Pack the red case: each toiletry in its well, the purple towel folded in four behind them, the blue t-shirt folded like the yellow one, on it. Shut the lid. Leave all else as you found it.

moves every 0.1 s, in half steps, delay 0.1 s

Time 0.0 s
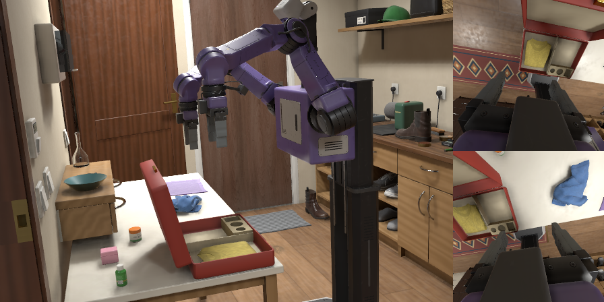C511 R462579680500600500476500597094e499505753 L489560582500600500476500597094e550489637

hold
R497500500
R489502501501502506500
R471504504499504514500
R448504507498506524500
R426502509496508536500e500504510
R405498512493510546500e497504513
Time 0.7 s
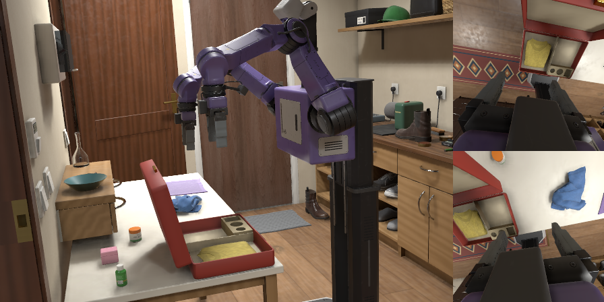C511 R456580681491600500479498598094e499505754 L489560582500600500476500597094e550489637

R387492511490512556500e497506516
R374480508486510564500e499504517
R369466499480504569500
R371452490474498572500
R380442479469490573500
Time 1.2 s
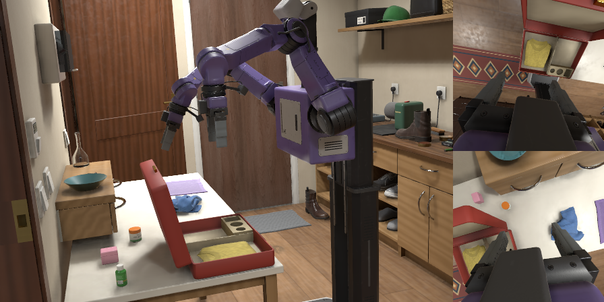C511 R431576683450586493486500599094e498506757 L489560582500600500476500597094e550489637

R399434466466480570500
R423432455465468565500e501508527
R455438445466456555500e503508525
R487452440467446543500e504508527
R511470442473442530500e500512528
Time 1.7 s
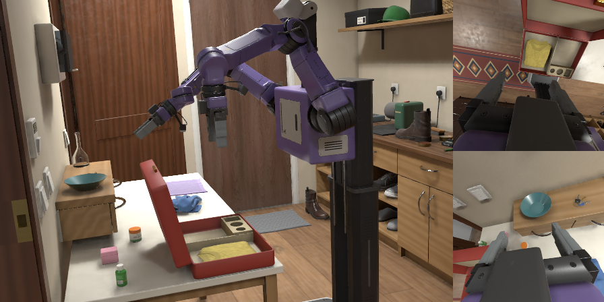C511 R413563674422550463464513592094e499508762 L489560582500600500476500597094e550489637

R531494450480442515500e498514527
R542518465489444504500e495516525
R549544481499446492500e495518525
R556566502511452483500
R555586522523460478500e497516523
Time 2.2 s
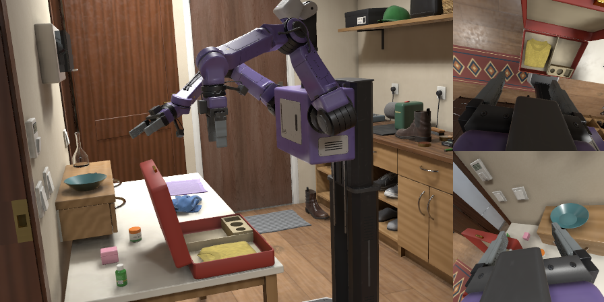C511 R420565666441539429429518568094e498510767 L489560582500600500476500597094e550489637

R551598542533468475500e498516522
R540606561540478476500e498514519
R530606577545486477500e499514517
R520598586545494480500e499510514
R510588591545500483500e500510513
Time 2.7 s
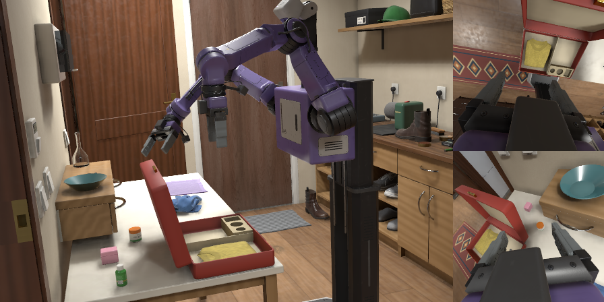C511 R429586677464565433420516558094e498514771 L489560582500600500476500597094e550489637

R503574591543504489500e500508510
R497562586540508492500e500508510
R494548573532508495500e501504506
R493534559525508497500e499504504
R493524543518508500500e500502503
